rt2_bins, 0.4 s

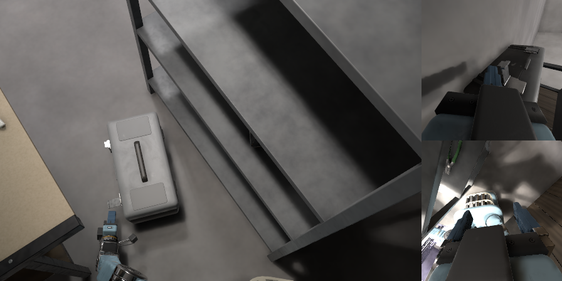R 424 -202 839, 0 0 -100, 0 -100 0, 94. L 399 703 79, 81 24 -54, 56 -2 83, 0. Camera 163 320 1743, 34 3 -94, 17 -98 3

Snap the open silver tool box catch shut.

0 128 128 128 128 128 128 0 150 132 110 129 127 127 255
